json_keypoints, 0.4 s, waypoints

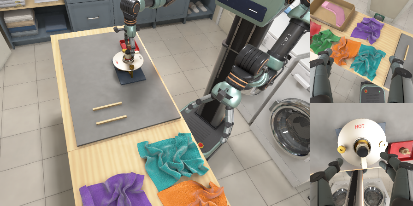R 401 -383 179, 0 -1 -100, -45 -89 0, 85, tips 0 -52 146, 12 50 147, -12 50 147. L 603 239 349, 58 0 -82, 0 -100 0, 126, tips 0 75 145, 12 -74 147, -12 -74 147. Base. Camera 1025 380 933, -47 -41 -78, -72 69 7
{"right": {"points": [401.1, -382.0, 298.9, 425.0, -335.9, 178.7, 377.6, -429.5, 179.1], "thumb": [0.0, -52.0, 145.8], "index": [11.5, 50.2, 146.7], "middle": [-11.5, 49.9, 147.0]}, "left": {"points": [533.7, 238.4, 446.7, 603.2, 165.5, 348.7, 603.1, 311.6, 349.0], "thumb": [0.0, 75.1, 145.4], "index": [11.5, -74.1, 146.5], "middle": [-11.5, -74.1, 146.5]}, "base": [0.0, 0.0, 0.000]}

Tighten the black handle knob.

{"right": {"points": [353.3, -343.7, 345.6, 378.1, -295.1, 225.4, 328.3, -393.3, 225.8], "thumb": [0.0, -54.4, 145.6], "index": [11.5, 53.1, 146.4], "middle": [-11.5, 52.7, 146.6]}, "left": {"points": [533.5, 238.3, 446.8, 603.0, 165.5, 348.7, 602.9, 311.6, 349.1]}, "base": [0.0, 0.1, 0.000]}
